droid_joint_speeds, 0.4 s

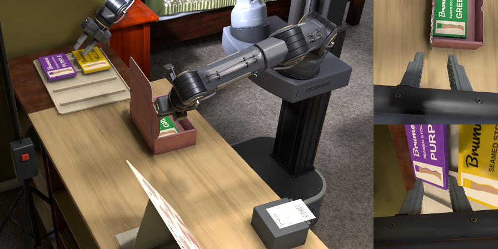R joints 50 58 35 79 85 -14 -50, 651 -439 812, 68 -3 -73, -73 3 -69, 35. L joints 26 62 34 43 -13 85 -100, 626 242 940, -6 -60 -80, -100 9 0, 34. Torso joints 513. Base. Camera 1226 1353 1870, -41 -68 -61, -87 49 4

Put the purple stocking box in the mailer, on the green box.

[-0.02, 0.52, 0.38, -0.83, 0.72, -0.54, -1.23, 0.69, 0.00, 0.00, 0.00, 0.00, 0.00, 0.00, 0.00, 0.69, 0.000, 0.000, 0.000, 0.000]
